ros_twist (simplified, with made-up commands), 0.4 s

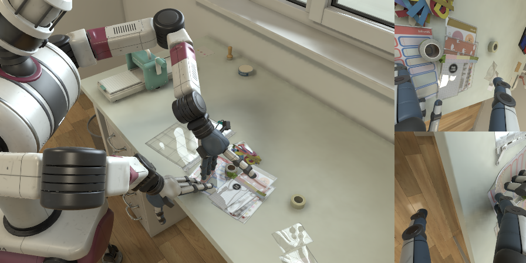R 570 -13 -21, 36 32 -88, 71 52 48, 126, tips 0 -76 145, 23 74 147, 0 75 147, -23 103 129. L 711 52 61, 54 -21 -82, 71 -41 57, 126, tips 0 76 145, 23 -101 131, 0 -101 130, -23 -101 130. Camera 760 -662 835, -15 74 -65, 98 17 -3

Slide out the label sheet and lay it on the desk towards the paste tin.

right_twist: {linear: {x: -0.007, y: 0.010, z: -0.002}, angular: {x: 0.42, y: 0.34, z: 0.00}}
right_gripper: {position: 0.121}
right_thumb: {thumb_x: 0.000, thumb_y: 0.000, thumb_z: 0.000}
right_index: {index_x: 0.000, index_y: 0.000, index_z: 0.000}
right_middle: {middle_x: 0.000, middle_y: 0.000, middle_z: 0.000}
right_ring: {ring_x: 0.000, ring_y: 0.000, ring_z: 0.000}
left_twist: {linear: {x: 0.000, y: 0.001, z: 0.023}, angular: {x: 0.00, y: 0.00, z: 0.00}}
left_gripper: {position: 0.126}
left_thumb: {thumb_x: 0.000, thumb_y: 0.000, thumb_z: 0.000}
left_index: {index_x: 0.000, index_y: 0.000, index_z: 0.000}
left_middle: {middle_x: 0.000, middle_y: 0.000, middle_z: 0.000}
left_ring: {ring_x: 0.000, ring_y: 0.000, ring_z: 0.000}
